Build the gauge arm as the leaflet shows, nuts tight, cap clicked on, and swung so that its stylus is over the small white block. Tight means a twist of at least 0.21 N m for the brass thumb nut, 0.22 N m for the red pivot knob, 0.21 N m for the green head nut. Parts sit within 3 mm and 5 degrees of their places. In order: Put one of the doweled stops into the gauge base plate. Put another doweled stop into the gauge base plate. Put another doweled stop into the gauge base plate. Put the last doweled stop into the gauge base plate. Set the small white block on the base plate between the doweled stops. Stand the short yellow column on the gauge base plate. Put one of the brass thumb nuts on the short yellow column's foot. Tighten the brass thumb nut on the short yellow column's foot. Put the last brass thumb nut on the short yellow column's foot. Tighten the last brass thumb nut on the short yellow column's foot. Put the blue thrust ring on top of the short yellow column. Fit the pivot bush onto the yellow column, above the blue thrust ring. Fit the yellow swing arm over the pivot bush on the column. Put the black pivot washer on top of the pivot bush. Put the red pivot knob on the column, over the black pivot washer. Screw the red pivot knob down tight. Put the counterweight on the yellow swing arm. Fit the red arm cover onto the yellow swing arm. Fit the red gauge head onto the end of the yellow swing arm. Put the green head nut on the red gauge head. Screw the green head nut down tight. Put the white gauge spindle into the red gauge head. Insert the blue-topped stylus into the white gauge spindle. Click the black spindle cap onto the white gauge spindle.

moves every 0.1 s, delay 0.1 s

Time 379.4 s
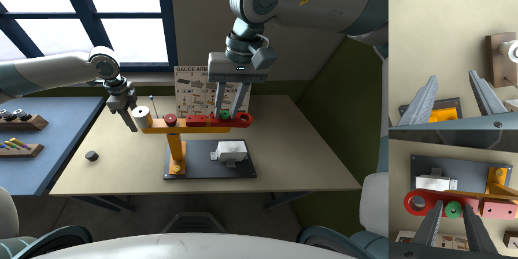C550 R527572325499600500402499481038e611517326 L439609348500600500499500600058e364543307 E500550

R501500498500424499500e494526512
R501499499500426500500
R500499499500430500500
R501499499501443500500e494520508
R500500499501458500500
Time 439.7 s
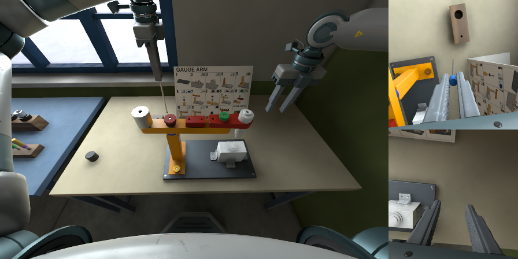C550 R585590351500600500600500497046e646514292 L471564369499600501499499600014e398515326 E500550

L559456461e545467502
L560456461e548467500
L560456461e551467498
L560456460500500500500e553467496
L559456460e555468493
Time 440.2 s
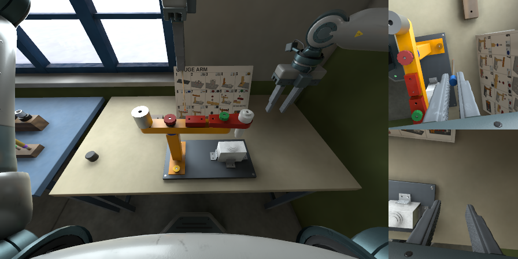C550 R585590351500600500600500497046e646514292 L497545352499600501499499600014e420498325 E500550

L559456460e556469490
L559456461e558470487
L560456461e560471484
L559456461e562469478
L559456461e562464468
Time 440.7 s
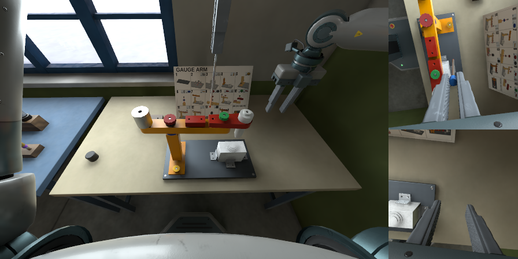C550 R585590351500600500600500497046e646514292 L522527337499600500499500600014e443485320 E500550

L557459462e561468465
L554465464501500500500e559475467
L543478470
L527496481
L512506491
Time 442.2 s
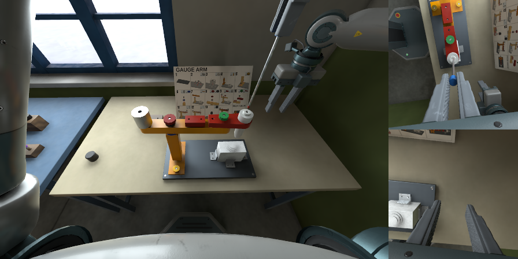C550 R585590351500600500600500497046e646514292 L543518324499600501499499600014e463476309 E500550

hold
L499502499
L499504499
L499508498
L499509498499500499500
L499509498
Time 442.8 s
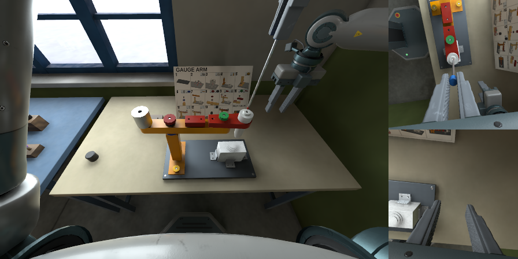C550 R585590351500600500600500497046e646514292 L543519324499600501499499600014e463476310 E500550

L499507499
L499504499500500500500
hold
hold
hold
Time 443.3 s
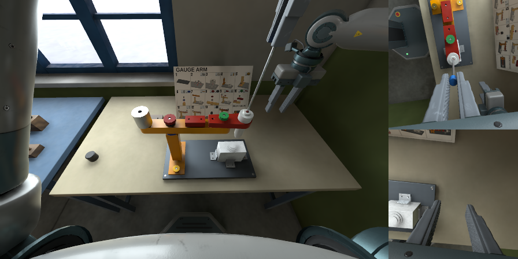C550 R585590351500600500600500497046e646514292 L543522324499600500499500600014e462478311 E500550

hold
L498503499
L498508499
L498518499e497506506
L498527499e495509509
L499535498e494512512
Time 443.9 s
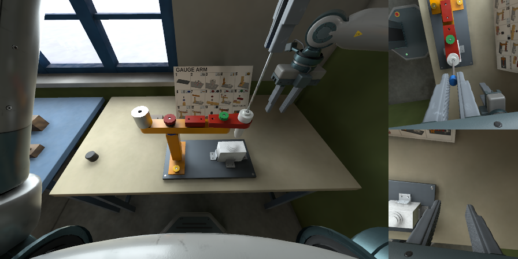C550 R585590351500600500600500497046e646514292 L543527324499600500499500600014e461479313 E500550

L499540498e495515515
L499543499e496516516
L499545499e496518516
L499545499e497518515
L498545499
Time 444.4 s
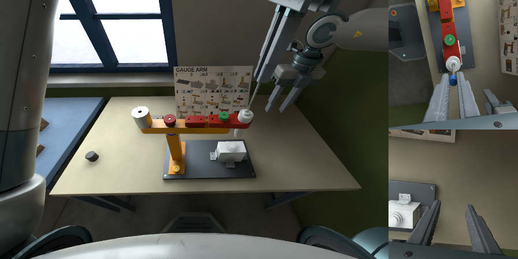C550 R585590351500600500600500497046e646514292 L543542324499600500499500600014e459483317 E500550

L498544498
L499543498
L499540498
L499535499e502515510
L499527499
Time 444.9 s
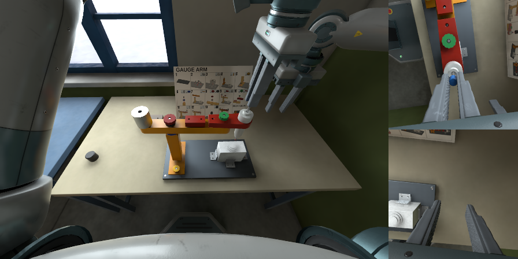C550 R585590351500600500600500497046e646514292 L543560324499600500499500600014e458491323 E500550

L499518499
L499509498
hold
hold
hold
L498501499500500500540
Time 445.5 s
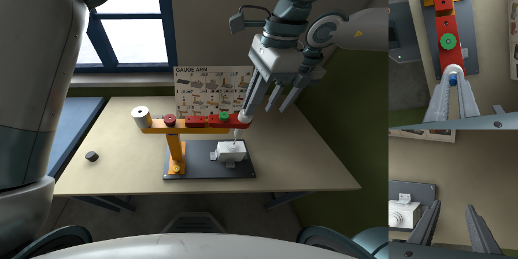C550 R585590351500600500600500497046e646514292 L543566324499600501499499600014e458493324 E500550

L498501499500500500540
L499500499500500500540
L499499499500500500519
hold
hold
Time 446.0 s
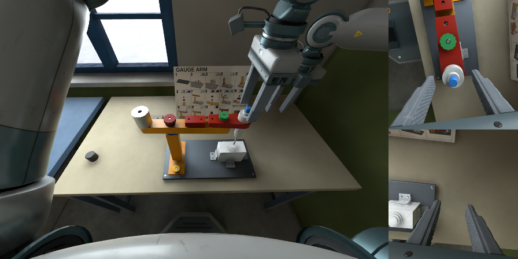C550 R585590351500600500600500497046e646514292 L543566324499600500499500600069e458493324 E500550

L499495499
L499488499
L492480502
L480474508
L463481516e465496502
L446498525e449505508
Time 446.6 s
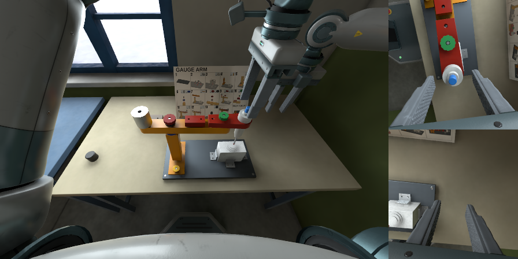C550 R584590351500600500600500497046e646514292 L540561326499600500499500600069e453491324 E500550

L434515531e438515512
L428526534e433522513
L427529535500500500500e433525510
L427530535e434527507
L427530535e435529503
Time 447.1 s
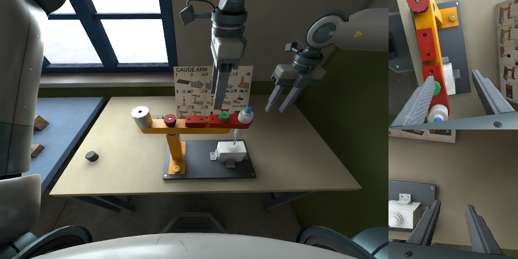C550 R585590351500600500600500497046e646514292 L514567339500600500499500600069e427498328 E500550

L427530534e437530500
L426530533e438530496
L425530530e439530492
L423531525e439530488
L422531520e438530483
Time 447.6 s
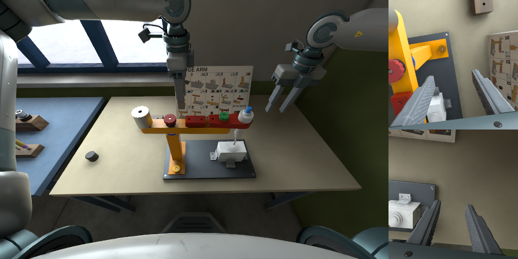C550 R585590351500600500600500497046e646514292 L486579352500600500499500600069e402510325 E500550

L420532513e437530478
L420532506e438529473
L420533497e438529468
L420533489500500500500e439529462
L421532482e441527457
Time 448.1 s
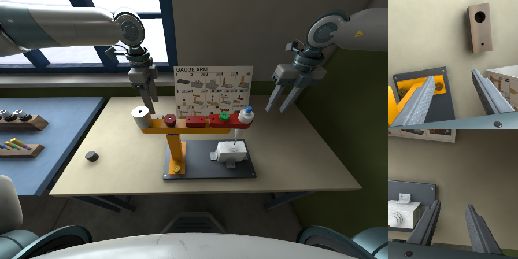C550 R585589351500600500600500497046e647514292 L454592356500600501499499600069e377521314 E500550

L423532476
L425530470
L426530466
L427530465
L427530464
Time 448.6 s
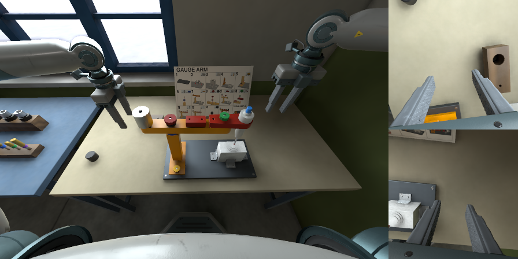C550 R585590351500600500600500497046e647514292 L424605346500600501499499600069e354533292 E500550

L427530464e461527432
L427530463
L430529464
L434527466
L443523471
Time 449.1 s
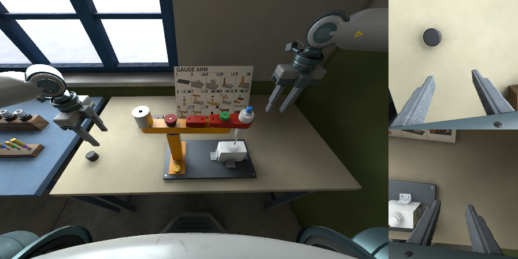C550 R585589351500600500600500497046e647514292 L395617333501600501499499600069e340545264 E500550

L457517478
L473510486
L487505492
hold
hold
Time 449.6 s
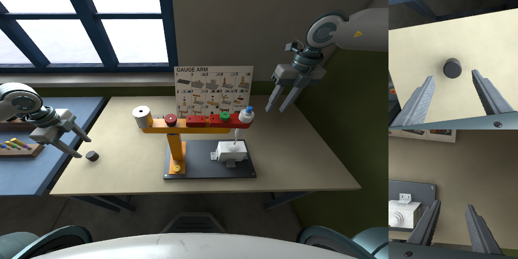C550 R585589351500600500600500497046e647514293 L381623326500600500499500600069e338549252 E500550

L500499499
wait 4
L502498500
hold
hold
hold
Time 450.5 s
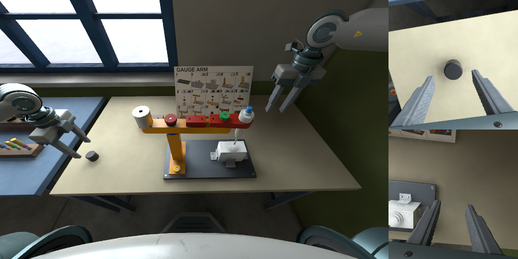C550 R585589351500600500600500497046e647514293 L381623326500600500499500600069e338549253 E500550

L501499499
hold
L501501499
L500508499
L500518499
L500531499
L500540499
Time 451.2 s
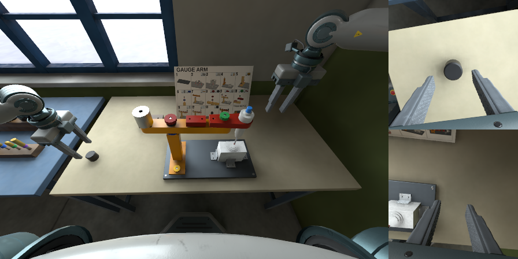C550 R585589351500600500600500497046e647514293 L381627326500600500499500600069e338550253 E500550

L500540499
L500534499
L501521499
hold
hold
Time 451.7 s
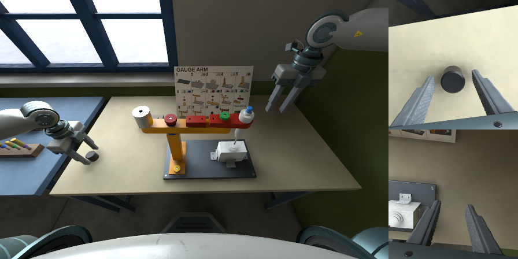C550 R585589351500600500600500497046e647514292 L381640326500600500499500600069e338552255 E500550

hold
hold
L500499499500500500460
L500499499500500500460
L500499499500500500460
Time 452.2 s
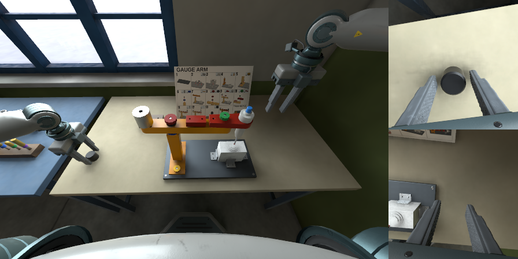C550 R585589351500600500600500497046e647514292 L381641326500600500499500600041e338552255 E500550

L501499499500500500490
L501495500500500500490
L501488500500500500490
L508477503
Re499501502 L520466508e504488517
L537460516
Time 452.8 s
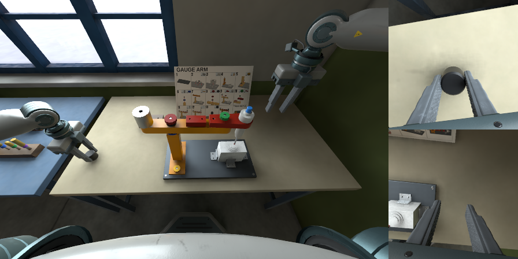C550 R585589351500600500600500497046e647514293 L382637326500600500499500600041e338551256 E500550

L552459524
L562462529
L568464531
L570464532e532472570
L570464532e537471569
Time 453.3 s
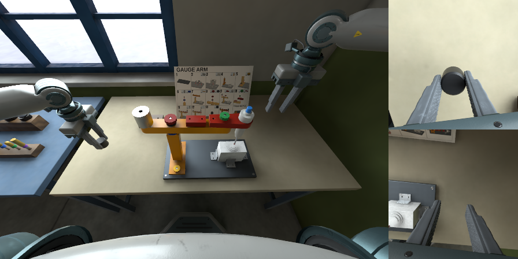C550 R585589351500600500600500497046e647514292 L401623335500600500499500600041e343544273 E500550

L570463532e541471566
L570464532e545472563
L570464531e549471559
L571464530e553472556
L572464525e555472551
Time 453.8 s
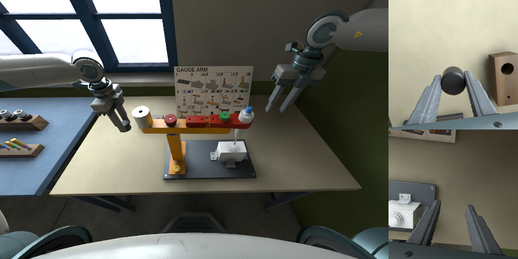C550 R585590351500600500600500497046e647514292 L431608350500600500499500600041e364530304 E500550

L573462521e556473546
L574462514e558472541
L574462508
L575462501
L575461494
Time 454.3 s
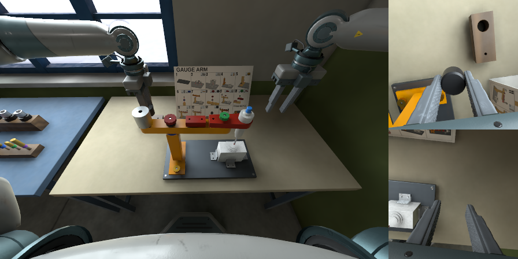C550 R585590351500600500600500497046e647514292 L460593357499600500499500600041e387518320 E500550

L574462487e560472522
L572462480e560470517
L571463474e559470512
L570464469e559471509
L569464466e560472505
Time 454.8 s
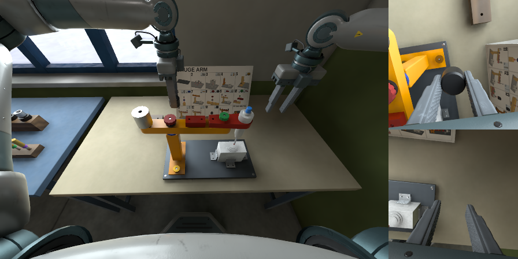C550 R585590351500600500600500497046e646514292 L486580352499600500499500600041e406509326 E500550

L568464465e560473502
L567465464e562474499
L567465464e563475496
L567465464e564476492
L568464464e566478489
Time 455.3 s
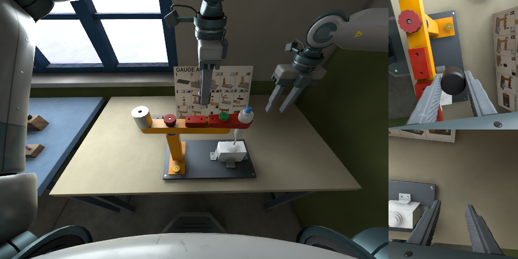C550 R585590351500600500600500497046e646514292 L517565338499600500499500600041e435495326 E500550

L565467465e564481487
L562473467e561485486
L549485473e549491489
L531500482
L514508491
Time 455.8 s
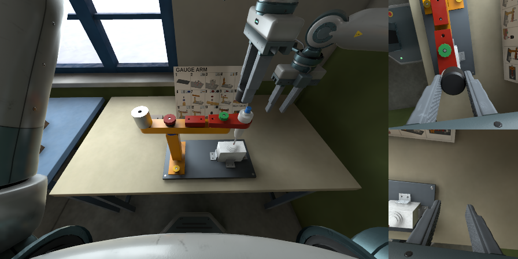C550 R585590351500600500600500497046e646514292 L541554326499600500499500600041e457488321 E500550

hold
hold
hold
hold
hold
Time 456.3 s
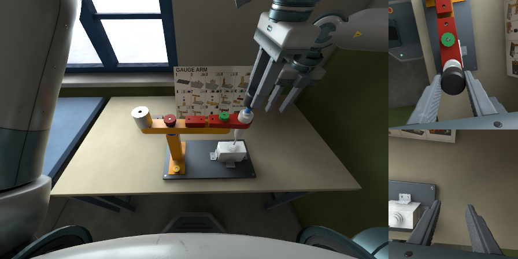C550 R585590351500600500600500497046e646514292 L543557325500600500499500600041e458489322 E500550

hold
L497499499
hold
L497500498
hold
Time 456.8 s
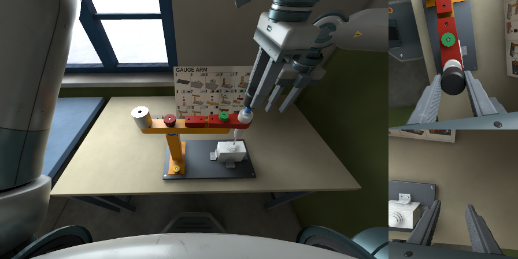C550 R585590351500600500600500497046e646514292 L543557325500600500499500600041e458489322 E500550

hold
hold
L499503499
L499508499
L499516499
L499521499
